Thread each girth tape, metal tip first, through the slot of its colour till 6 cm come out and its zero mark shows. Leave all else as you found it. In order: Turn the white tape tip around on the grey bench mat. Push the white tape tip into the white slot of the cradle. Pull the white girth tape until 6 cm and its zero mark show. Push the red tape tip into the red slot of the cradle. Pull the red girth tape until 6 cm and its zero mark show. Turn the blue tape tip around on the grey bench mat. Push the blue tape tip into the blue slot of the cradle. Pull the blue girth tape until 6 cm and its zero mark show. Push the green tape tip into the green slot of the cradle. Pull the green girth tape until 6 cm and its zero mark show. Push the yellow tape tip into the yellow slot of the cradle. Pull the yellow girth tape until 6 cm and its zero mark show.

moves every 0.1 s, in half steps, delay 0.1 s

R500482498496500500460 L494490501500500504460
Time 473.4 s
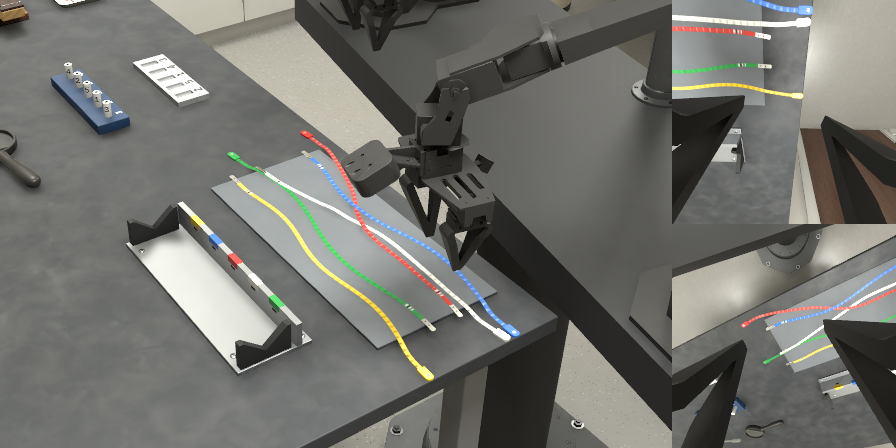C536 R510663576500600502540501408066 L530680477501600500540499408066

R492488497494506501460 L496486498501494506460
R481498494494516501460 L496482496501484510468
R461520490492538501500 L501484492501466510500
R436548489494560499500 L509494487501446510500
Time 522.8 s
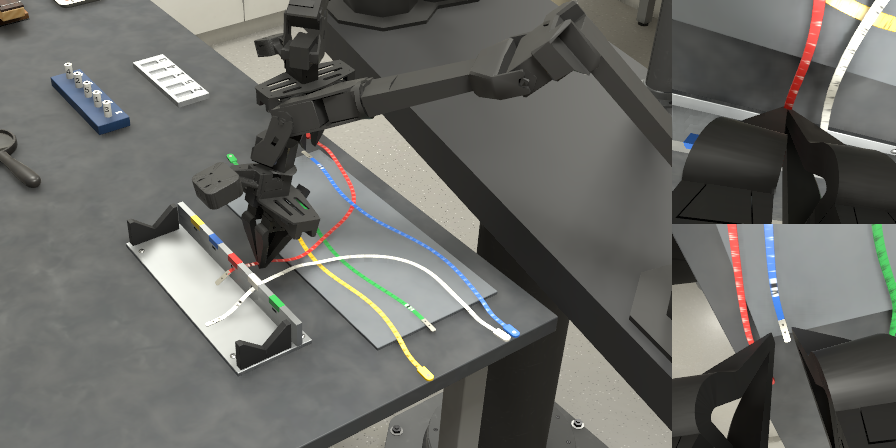C536 R490711583500600500418500443016 L477713511481597487559500419000

L488460503
L487468509501500508500
L487476513501500506500
L488478515
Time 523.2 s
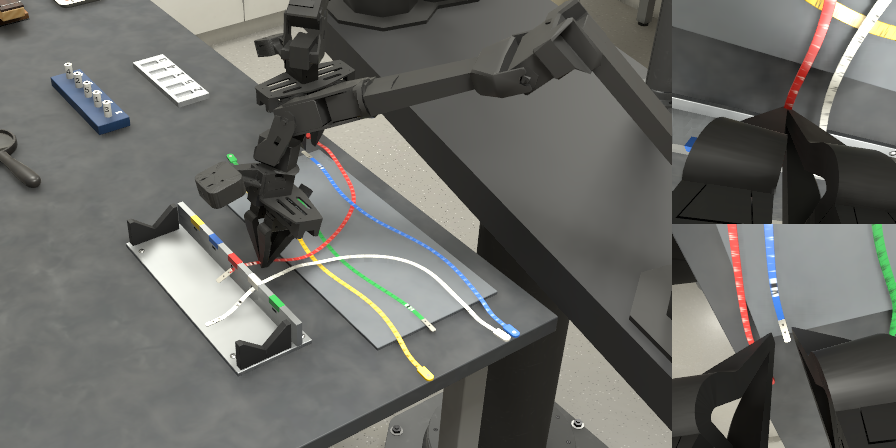C536 R490711583500600500418500443016 L477713511481597487559500420000

L485478514
L480482504
L475480495
L466478485
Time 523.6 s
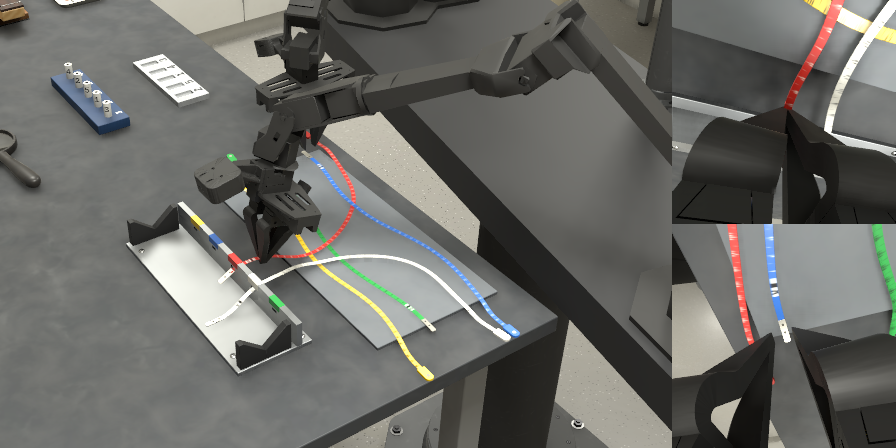C536 R490711583500600500418500443016 L476712512481597487559501419000

L459476478
L459476476
L466478482
L475480489
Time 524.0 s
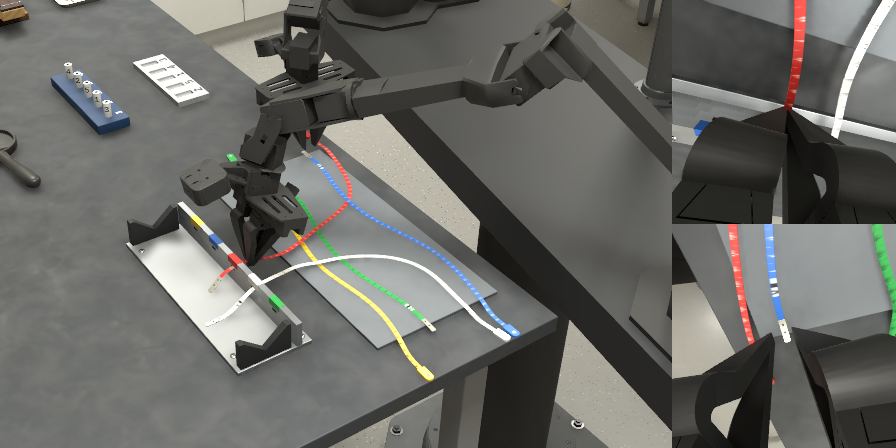C536 R490711583500600500418500443016 L472712509481597487559501419000

L484480498502500504524
hold
hold
L488480497
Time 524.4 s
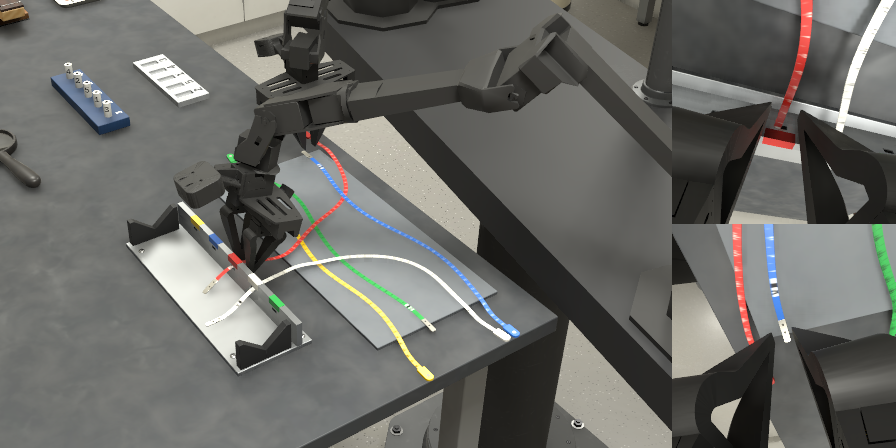C536 R490711583500600500418500443016 L471712509481597487559501419024

L488480499500500504500
hold
hold
hold
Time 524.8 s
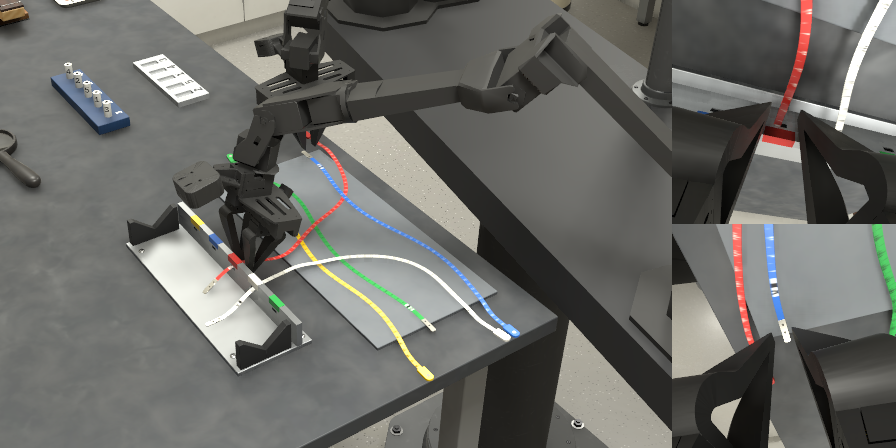C536 R490711583500600500418500443016 L471711509481597487559500419024

L497474510501500508500
L506468519
L519468528503500510500
L522460536503502510476
L511454531
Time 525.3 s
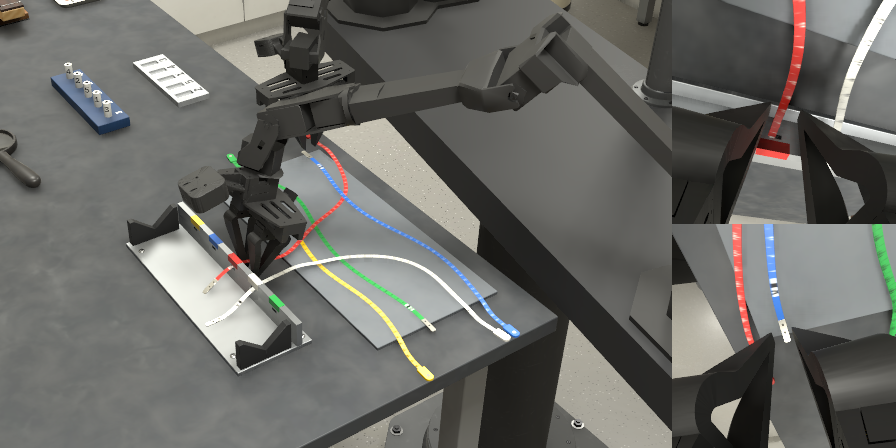C536 R490711583500600500418500443016 L474713510482597486560500420023

hold
L493458507
hold
L490454503
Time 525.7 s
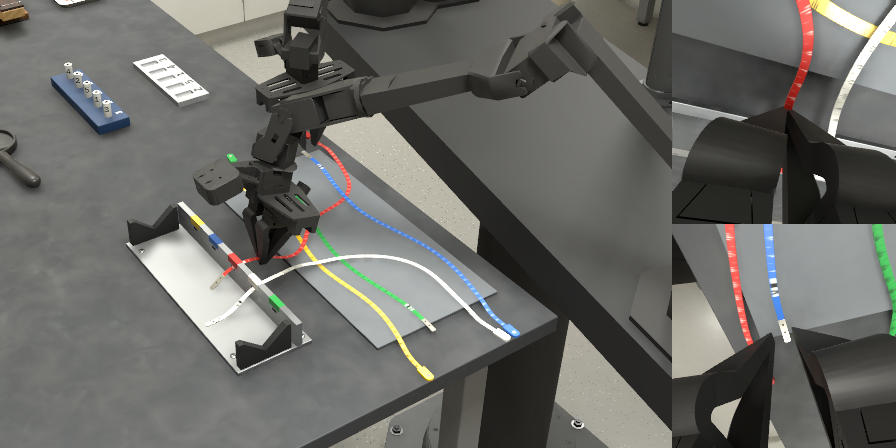C536 R490711583500600500418500443016 L477713513482597487559500419000

L492452505
hold
L488456505
L482464500503500508500
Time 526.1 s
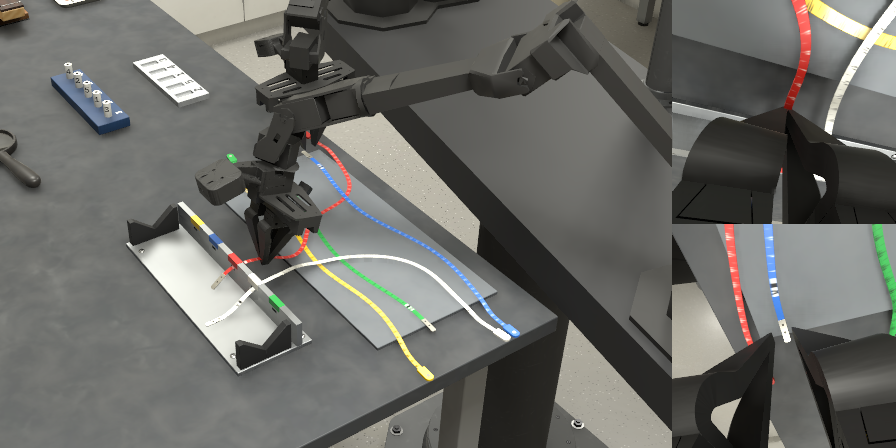C536 R490711583500600500418500443016 L477713513482597487559500419000

L475472493503500506500
L464472484
L455472477
L457478474
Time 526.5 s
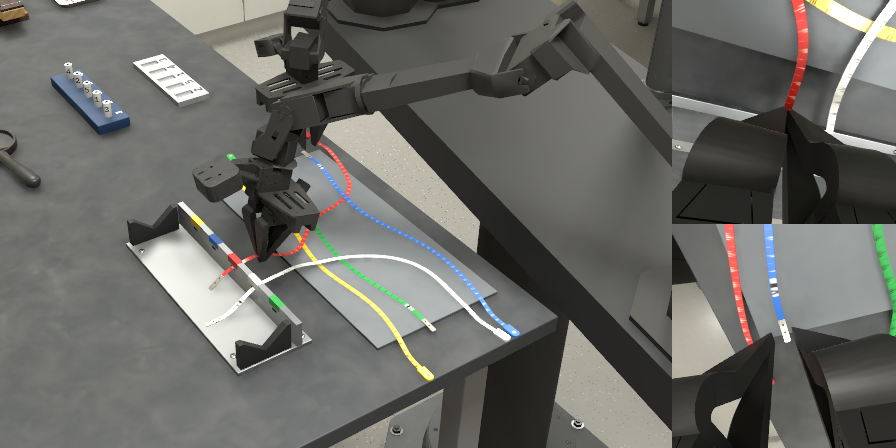C536 R490711583500600500418500443016 L474712511481597487558501419000

L464478480
L475480489500500504500
L482480498500500504524
hold
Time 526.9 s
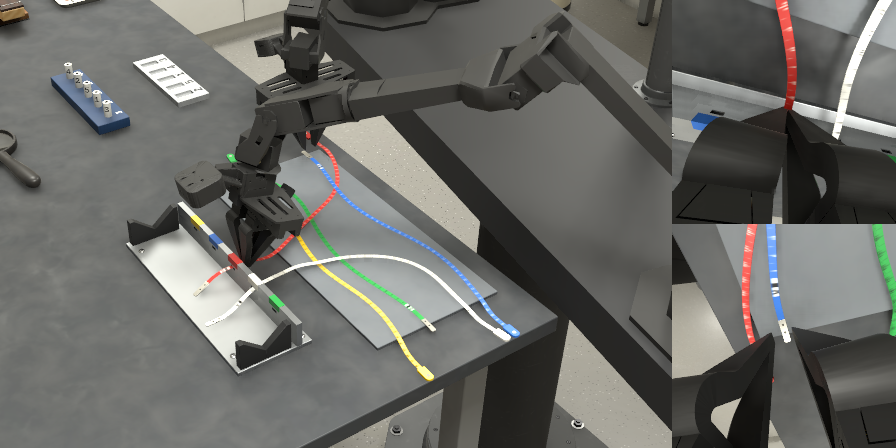C536 R490711583500600500418500443016 L471711509481597487559500419000

L486480499
hold
hold
hold
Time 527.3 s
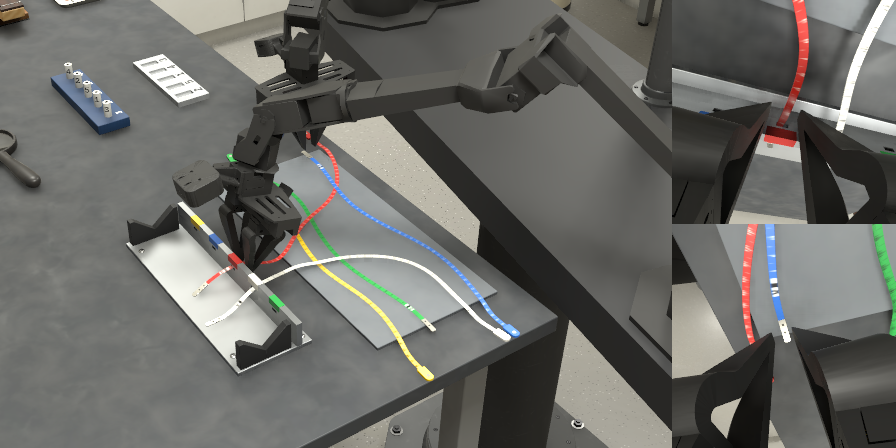C536 R490711583500600500418500443016 L471711509481597487559500419024

hold
L494474505501500506500
L501466512501502508500
L508466515501500510500
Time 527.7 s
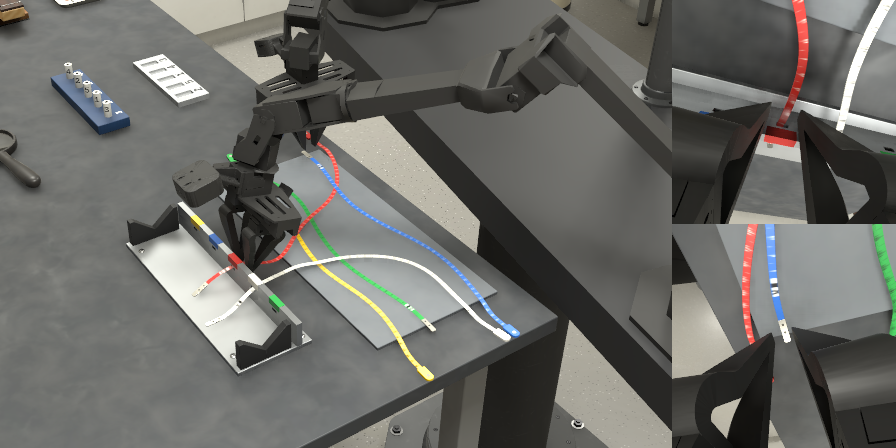C536 R490711583500600500418500443016 L471711509481597487559500419024

L512462521503500510500
L504454520503500512476
hold
hold
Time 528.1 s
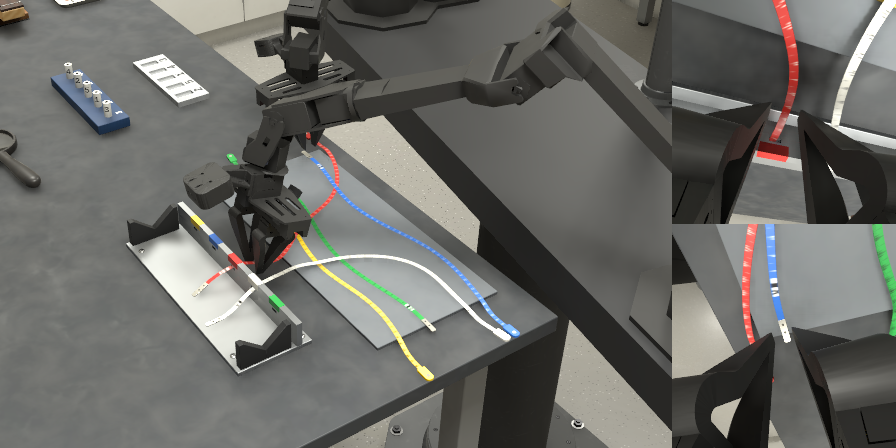C536 R490711583500600500418500443016 L474713511481597487559500419003

hold
L488454505
L489454507
L489454509
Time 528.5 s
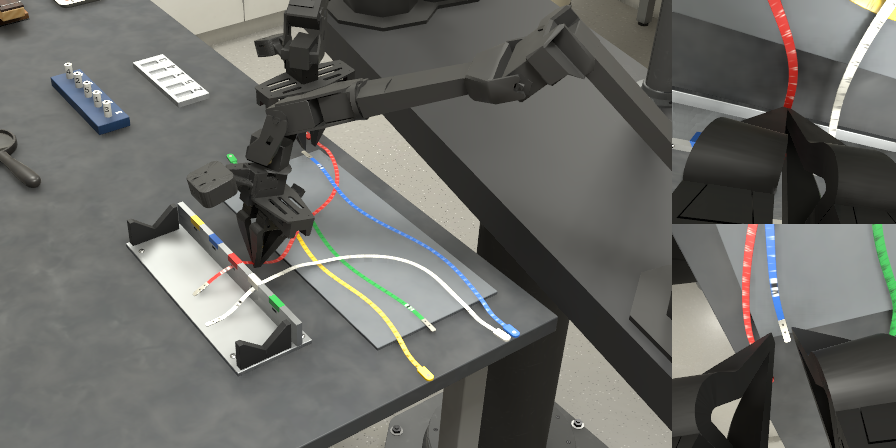C536 R490711583500600500418500443016 L475713511481597487559500419000

L489454509
L487460507503500508500
L484468500503500506500
L477472494502500504500
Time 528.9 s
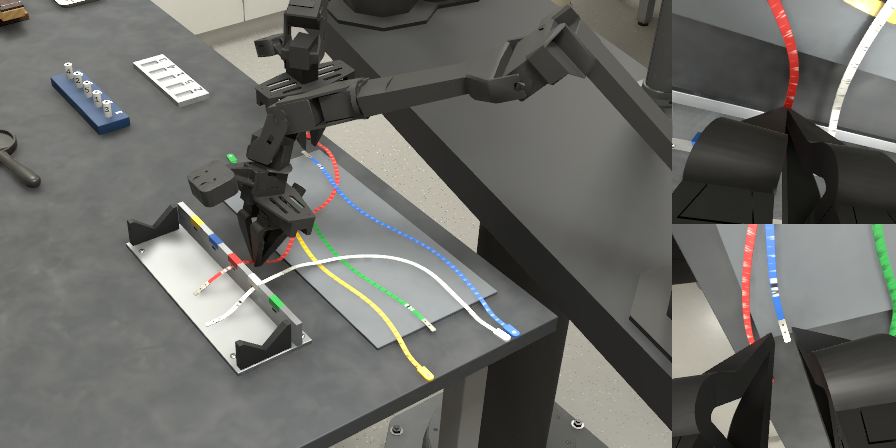C536 R490711583500600500418500443016 L475713511481597487559500419000

L468472487
L466478482500500504500
L470482483
L475480489
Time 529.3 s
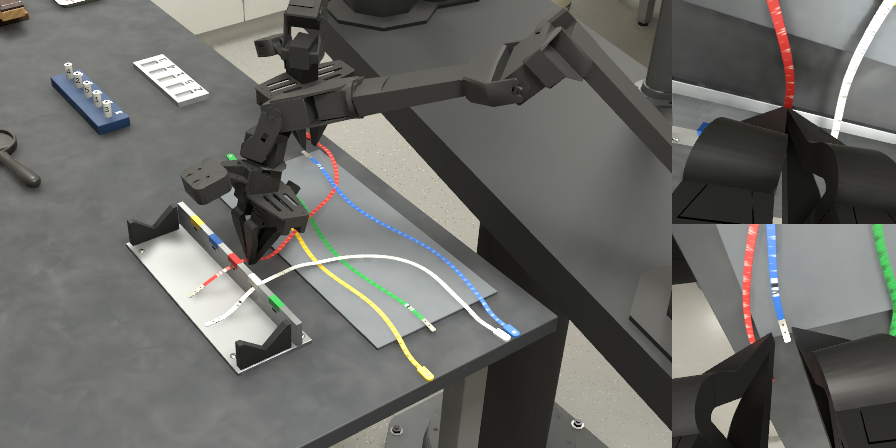C536 R490711583500600500418500443016 L472712509481597487559500419000

hold
L486480501503500506524
hold
hold
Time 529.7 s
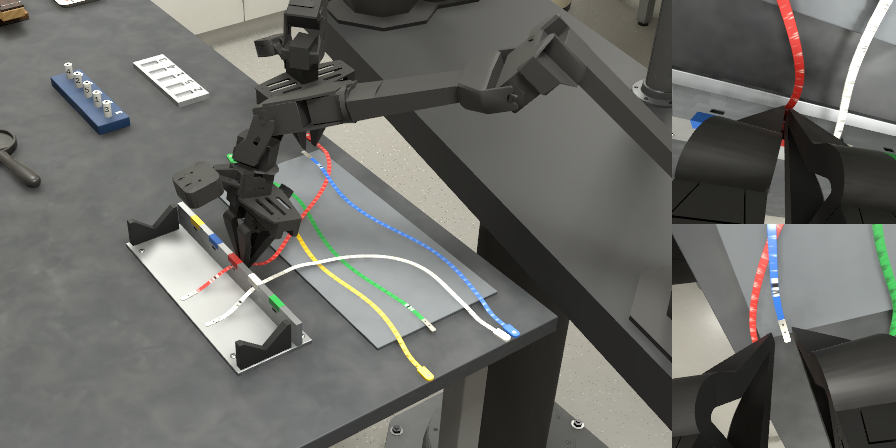C536 R490711583500600500418500443016 L471712509482597487559500419024

L488480499
hold
hold
hold
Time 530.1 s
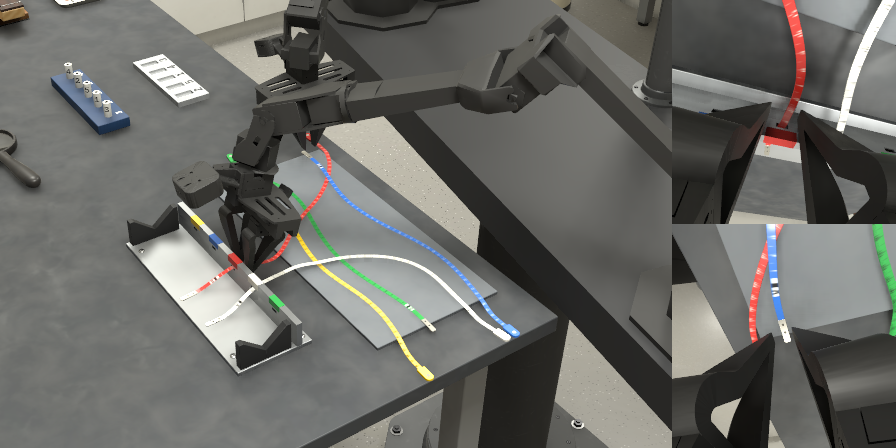C536 R490711583500600500418500443016 L471712509481597487559500419024

hold
hold
hold
hold
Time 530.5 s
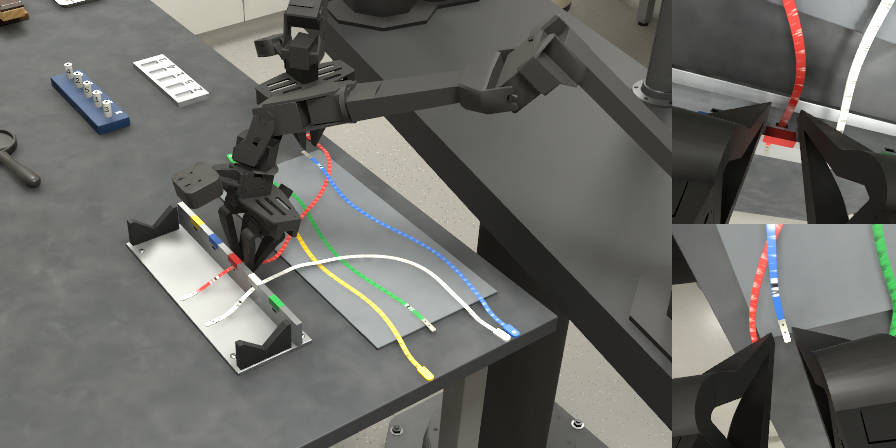C536 R490711583500600500418500443016 L471712509481597487559500419024

hold
hold
hold
hold
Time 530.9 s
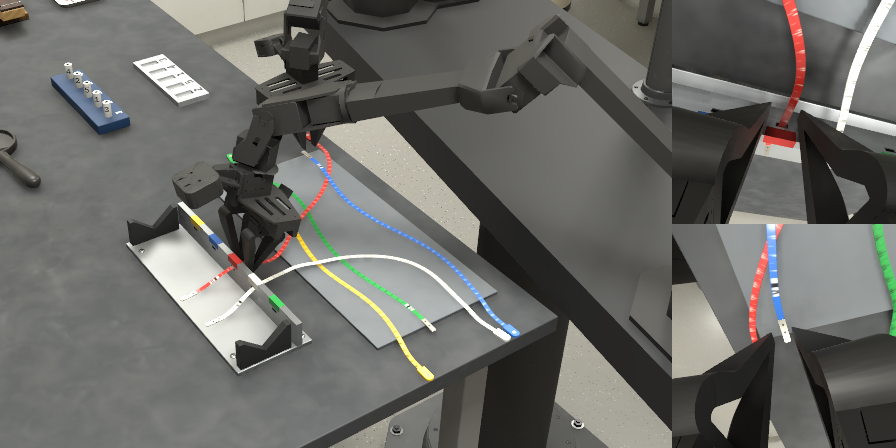C536 R490711583500600500418500443016 L471712509481597487559500419024

hold
hold
hold
R497488492 L490478501
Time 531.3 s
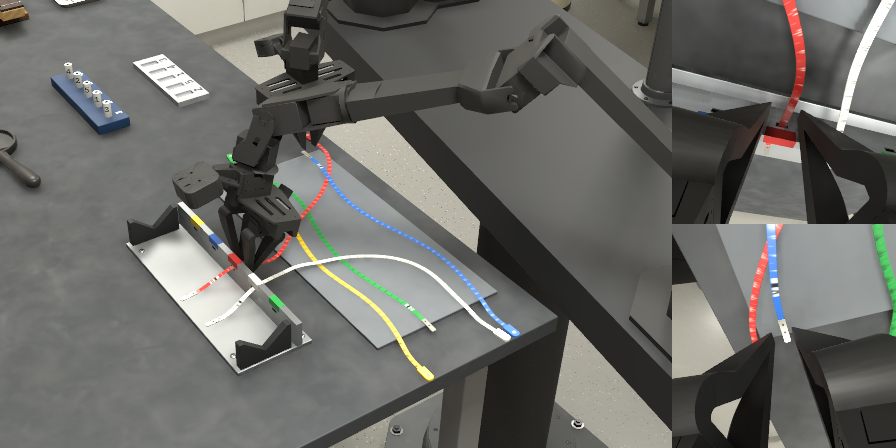C536 R490711583500600500418500443016 L471712509481597487559500419024

R499498492 L492462505
R501510494496502500500 L497446506503500506497
R501518494 L510430501503494506500
R504524498 L525416493505484506497
R504520498 L548410481507472505500
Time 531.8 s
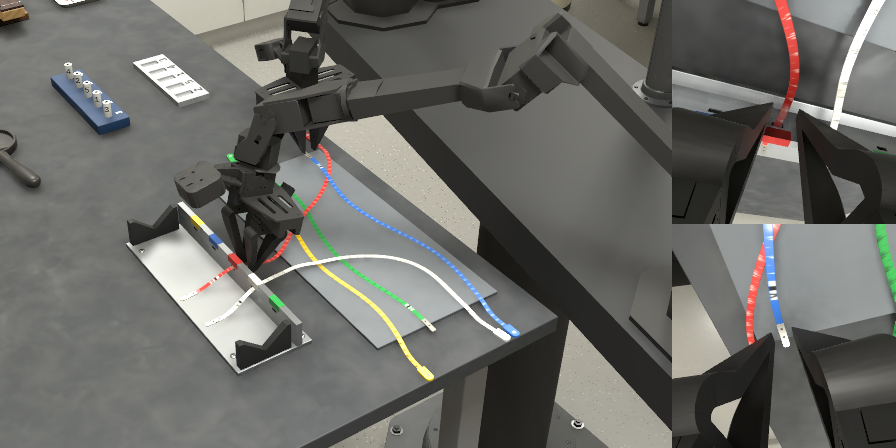C536 R490714583500600499418499443016 L473709508483598487561500421019

R504514496 L569418467509460505500
R504508496 L591430450508450503500
R504504496498500498497 L606442436510442501500
L615450429512438501500
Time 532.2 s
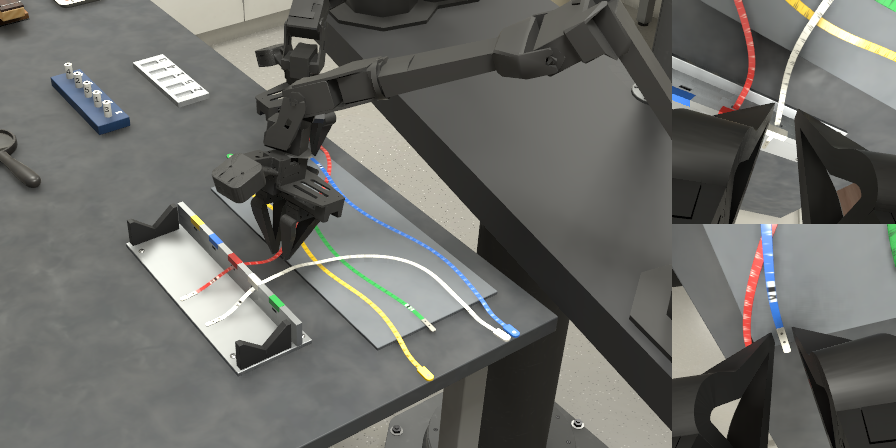C536 R490715583500600499418499443015 L488702502489598486580500440019

R504504496498500500497 L619456429512436501497
L621460431512436501500
R504504496500500500497 L624464433514436501500
L626466434514436502500
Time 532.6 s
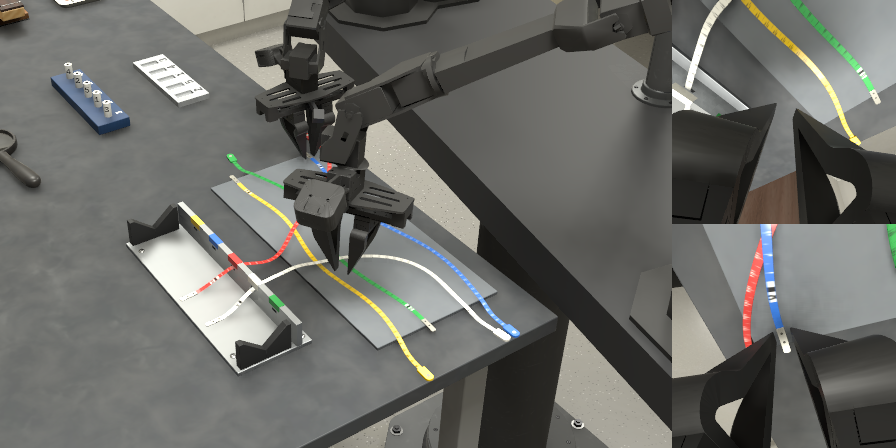C536 R490715583500600499417499444012 L508699491497599489596500472016

R504504496500500500497 L626468434515434504500
L626468434513434505500
R504504496500498500497 L624470437513436505500
L612474440513440505500
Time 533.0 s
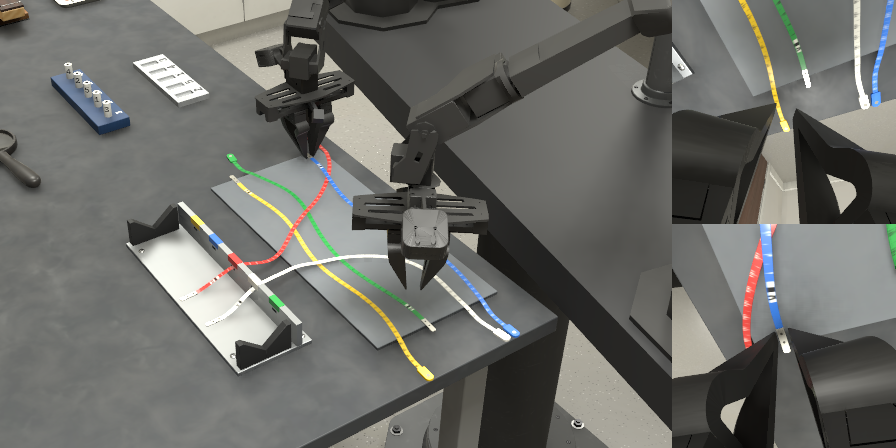C536 R490715583500600499417499444006 L529697480500600495600500509016

R504504498500498500497 L599478447511448507500
L576482460509460507500
L553486472505472506500
R504504498500500500507 L531488485503482506500
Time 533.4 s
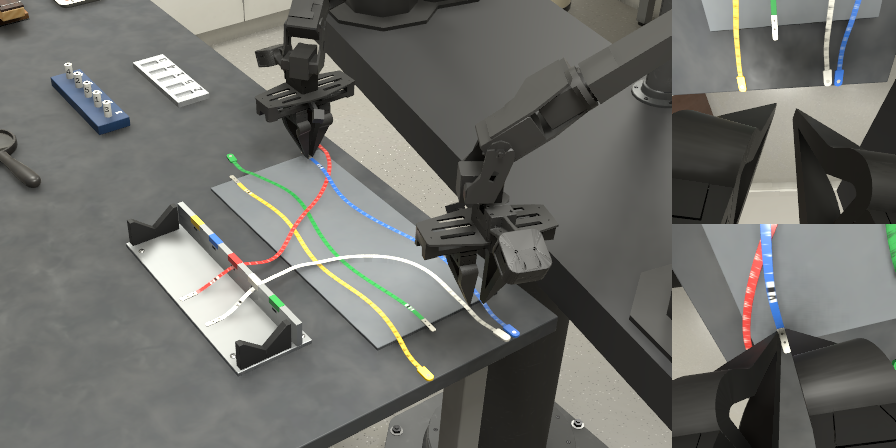C536 R490715583500600498417499444005 L544695472500600500594500534016

hold
L504490498
hold
hold
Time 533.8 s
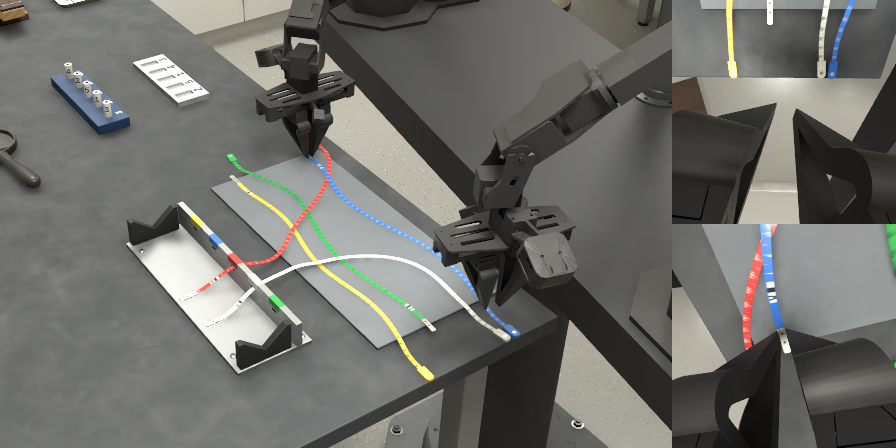C536 R490715583500600498417499444006 L545695472500600501593500537016

L496492498500500504500
hold
hold
hold
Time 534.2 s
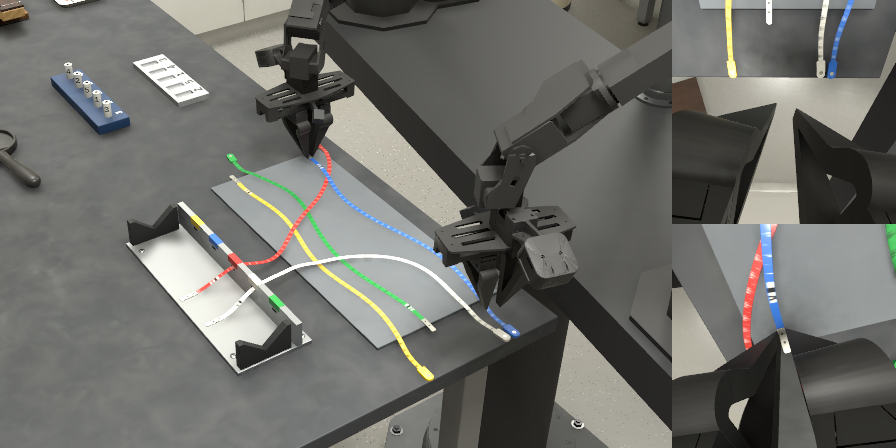C536 R490715583500600498417499444006 L545695472500600501593500537016

hold
hold
hold
hold
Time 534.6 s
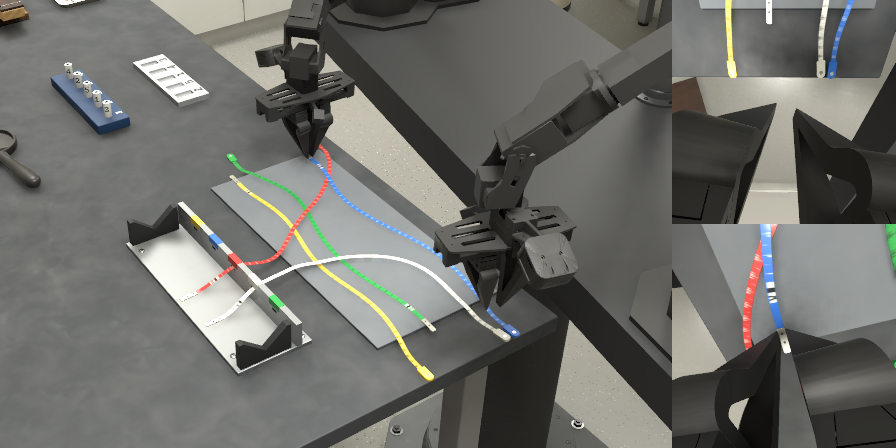C536 R490715583500600498417499444006 L545695472500600501593500537016

hold
hold
R504504498500498500509
hold
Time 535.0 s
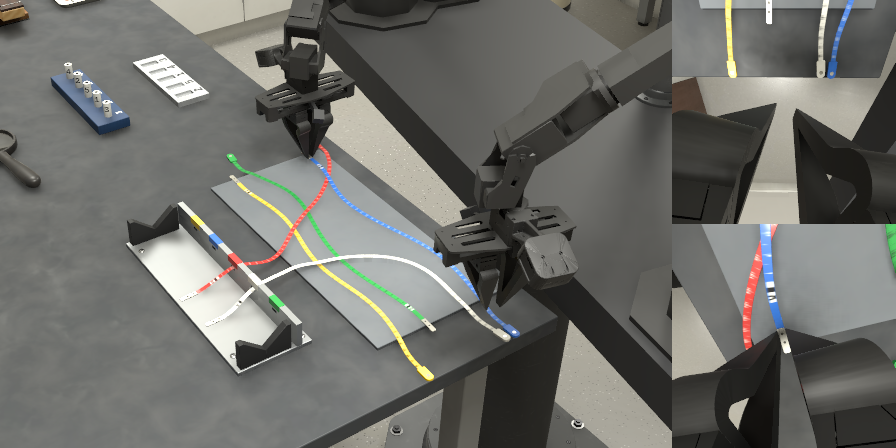C536 R490715583500600498417499444006 L545695472500600501593500537016

hold
R502500496498500500509
R497476488496500500500
R492450481492498501500
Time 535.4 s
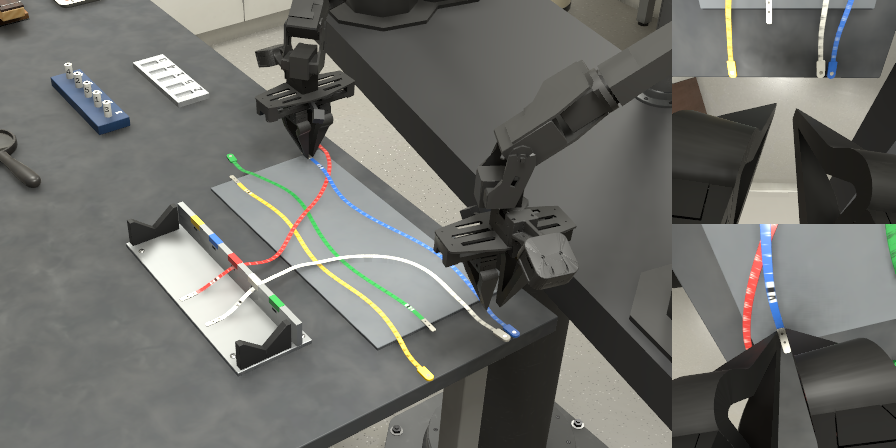C536 R490715583500600499417499444006 L545695472500600501593500537016

R490434477490488503500
R485428473490474503509
R481438470492448503500
R477458470496424502500
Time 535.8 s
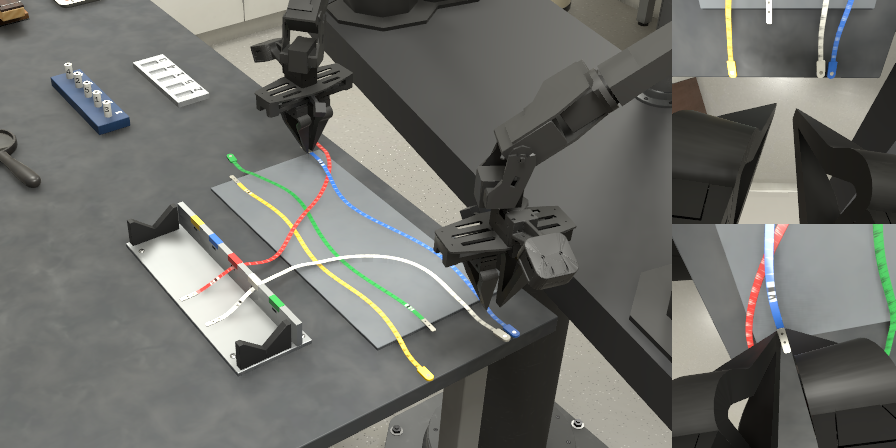C536 R489711581500600499426499433006 L545695472500600501593500537016

R474468467496404504500
R474476465498392504500
R476480460498386504500
R479480458498384504500
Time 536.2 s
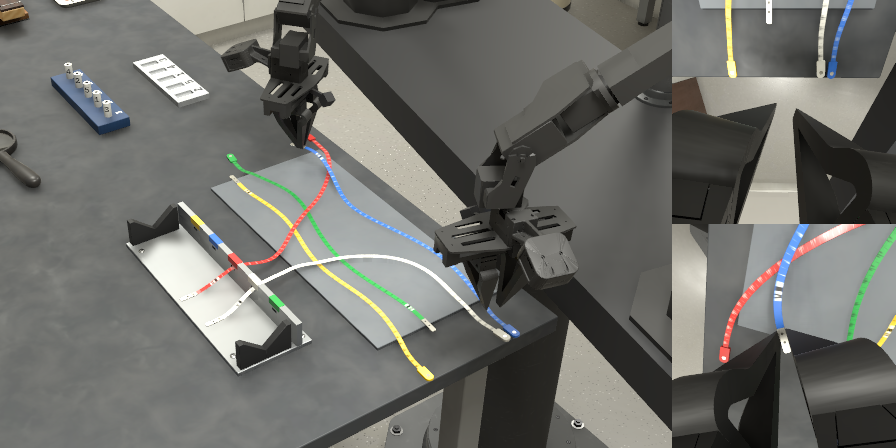C536 R486708577500600499478499402006 L545695472500600501593500537016

R485482455496384504500
R491482455496384504500
R501482452496384504500
R509484451496382504500
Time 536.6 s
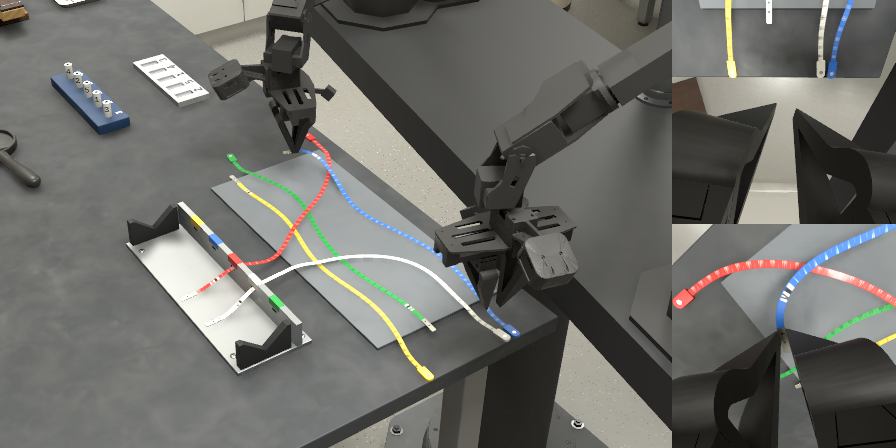C536 R484707571499600499544499410006 L545695472500600501593500537016

R519484450494382505500
R521484450494380505500
R519484452492382505500
R517484452492382505500
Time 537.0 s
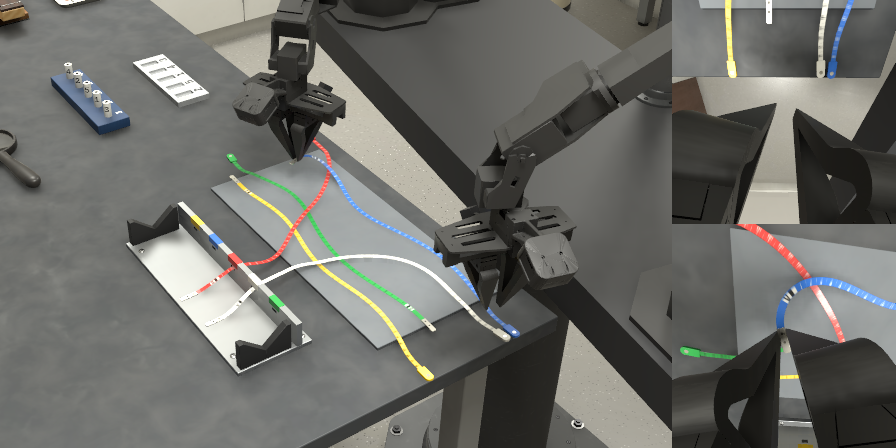C536 R487707565499600497591500460006 L545695472500600501593500537016

R517484452492384503500
R521484450492386503500
R534486440490396501500
R547492429490410499500
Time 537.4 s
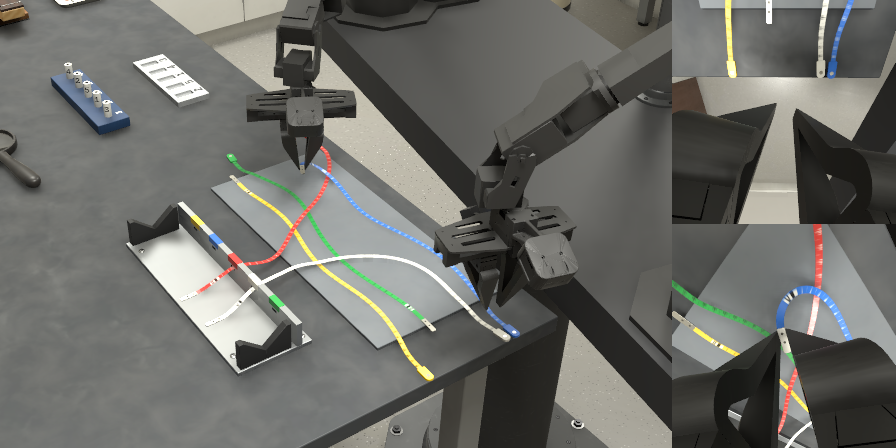C536 R490707559501600495597500524006 L545695472500600501593500537016

R558500421492430499500
R564510421494450499500
R555516432494470499500
R543516447
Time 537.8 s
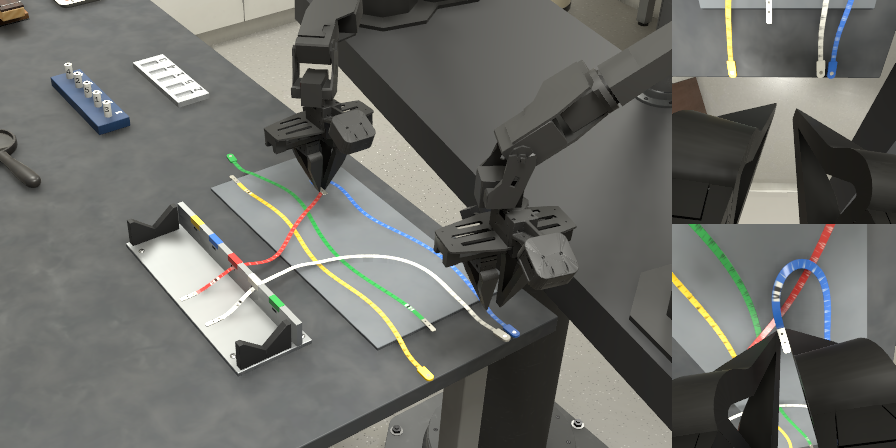C536 R498711548504600494584500555006 L545695472500600501593500537016

R522508463
R509500475494500501522
hold
hold
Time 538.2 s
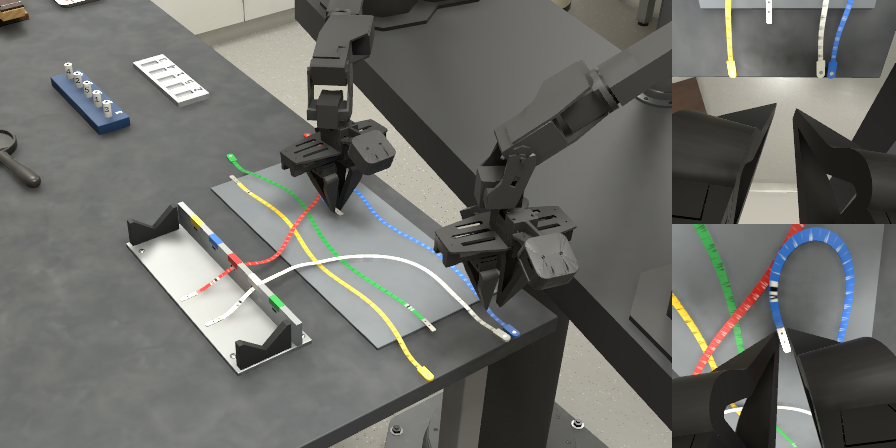C536 R501714545504600493582500557028 L545695472500600501593500537016

hold
hold
hold
hold
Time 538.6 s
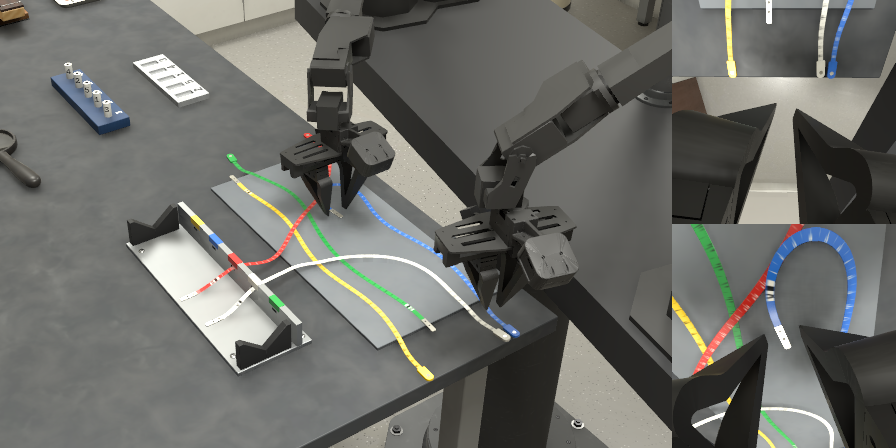C536 R501714545504600493583500556028 L545695472500600501593500537016

hold
R498456484492500501500
R494432485490502501488
R493414487490506501500
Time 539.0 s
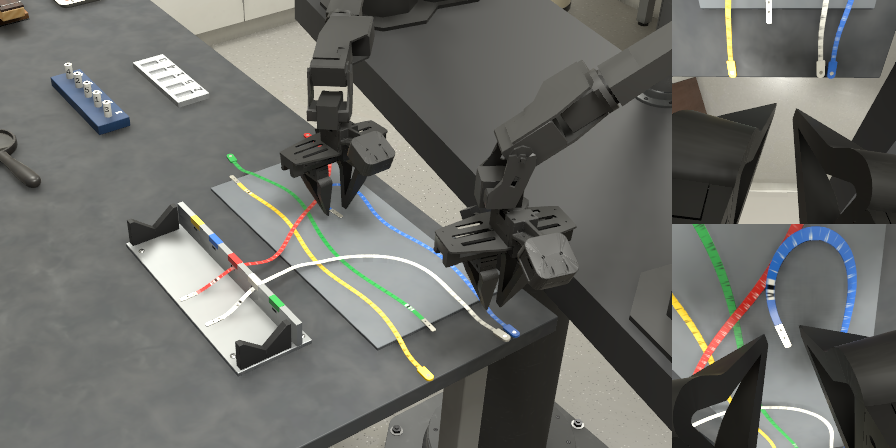C536 R501714545504600494583500556016 L545695472500600501593500537016

R489402489490514503500 L492492501
R481394490488532503500 L485494512500498504500
R471398495490550503500 L474496525498496502500
R462414498490572501500 L457500551498492502500
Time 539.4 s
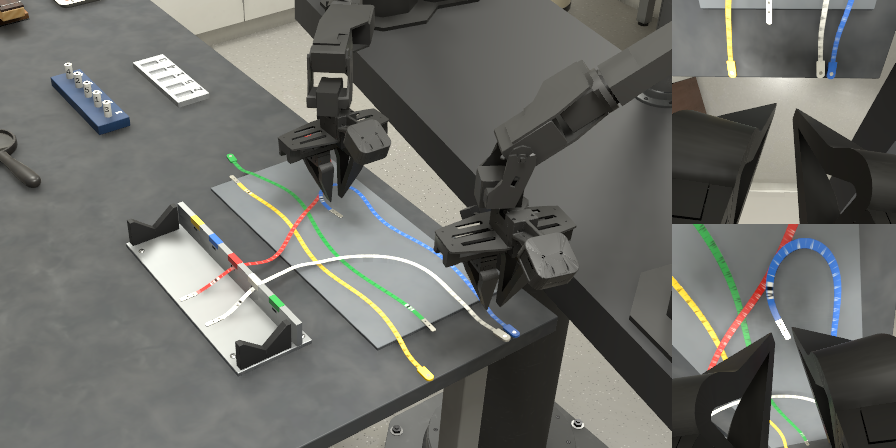C536 R500707545503600493590500544016 L545695473500600501592500538016

R452432505492588499500 L440502577498490502500
R444442506492598499500 L426504602500488502500
R442446506492602501500 L416504622500486502500
R443446510492604501500 L412504634500484502500
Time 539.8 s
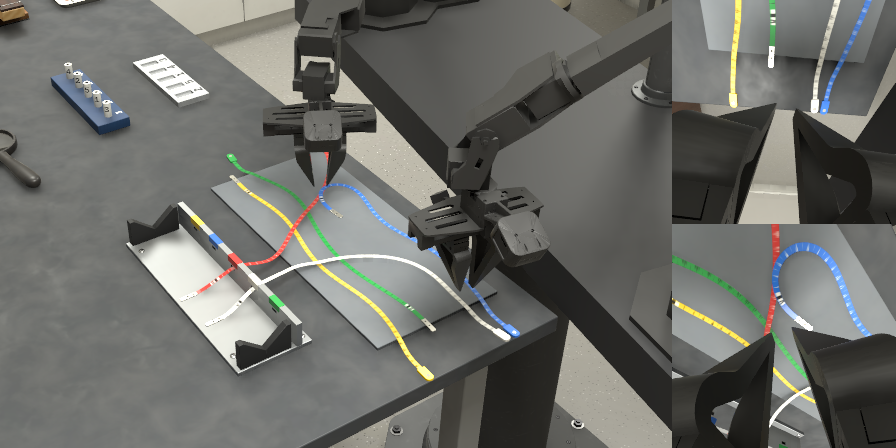C536 R493705548500600494600499492016 L536697486500600500589500546016

R447448512494604501500 L410504640502484502500
R447448514494604499500 L409504642502484504500
R447448514494602499500 L409500642502484504500
R446448518492602499500 L409498642502482502500
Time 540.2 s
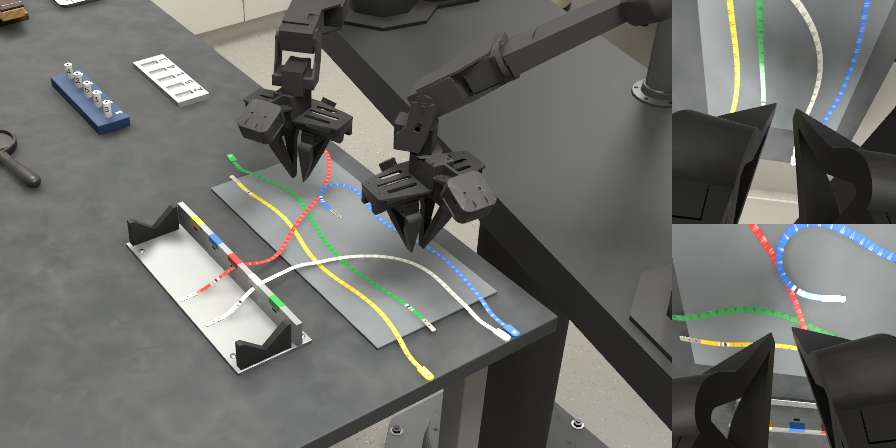C536 R486704551498600496578499437016 L523699508500600500584499555016

R446446518492604499500 L409496644502482502500
R448446518492604499500 L411498642502484502500
R449448515492604499500 L412500640502484502500
R451450515490604499500 L421506625502486502500
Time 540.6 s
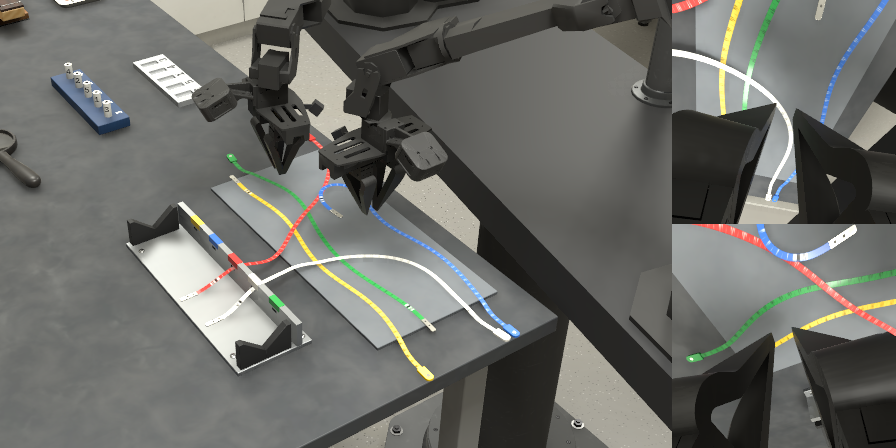C536 R478703555498600498528499404016 L509701530501600500577499563016

R451450515490602499500 L431514608502488504500
R453450515490604499500 L446520582502492504500
R454448517488604499500 L458522559
R456450517488602499500 L472518537503498506500
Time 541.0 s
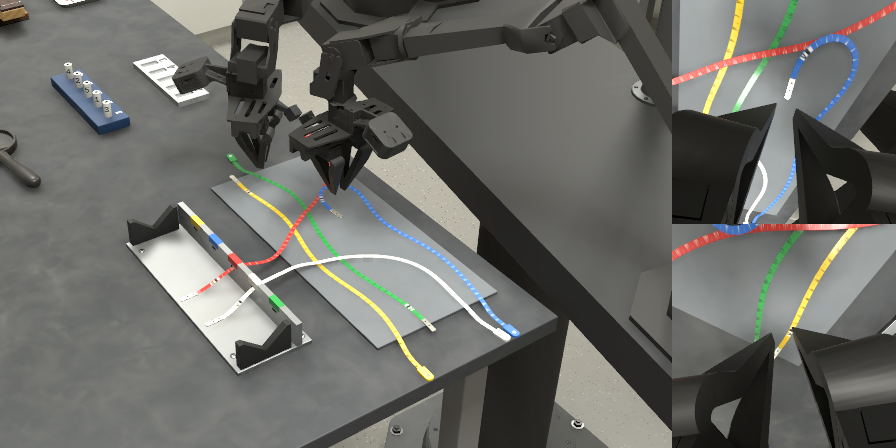C536 R472703559498600500468499405016 L501706544501600500574499568016

R459454514488600499500 L478512522
R463478514492588499500
R467502516496574498500 L487492511
R473514511496552498500
